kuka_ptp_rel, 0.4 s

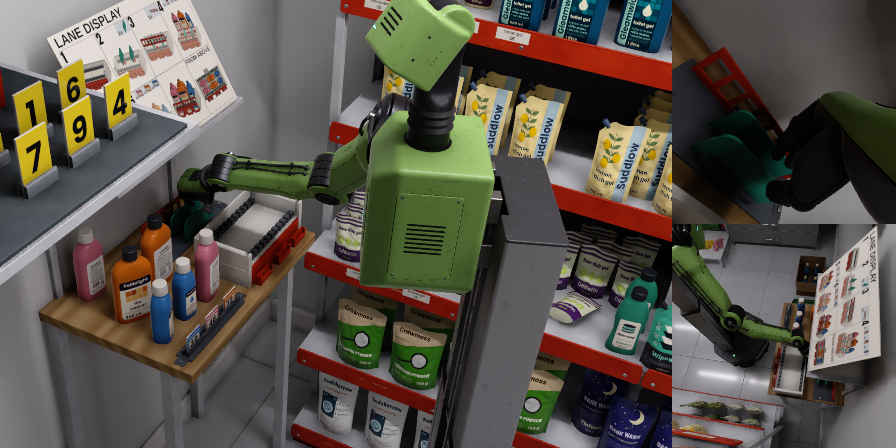R joints 19 39 51 -37 13, 506 -626 955, -11 -46 -88, 91 -40 10, 21, tips 15 29 124, 24 65 126, 6 65 125, -10 40 66. Torso joints 908. Base. Camera 179 1065 2125, 0 -82 -58, -100 -4 7

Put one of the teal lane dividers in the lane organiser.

PTP_REL {A1 0.56, A2 -0.26, A3 -1.15, A4 0.53, A5 -0.36}
GRIP(21.4)
